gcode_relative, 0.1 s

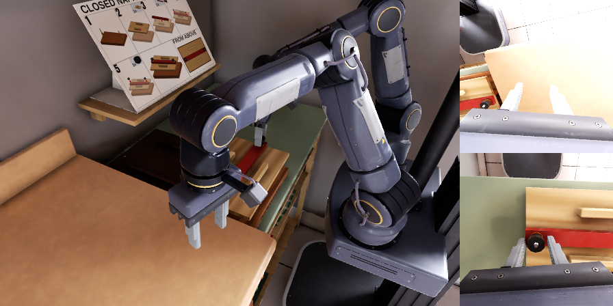R 424 45 132, 0 -1 -100, -11 99 -1, 40. L 341 511 251, 1 0 -100, 30 95 0, 50. Base. Camera 161 797 680, 35 -71 -61, -89 -45 1

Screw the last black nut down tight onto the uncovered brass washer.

T1 G91 G1 X0.0 Y0.0 Z0.0 A0.0 B0.0 C9.6 S40.3
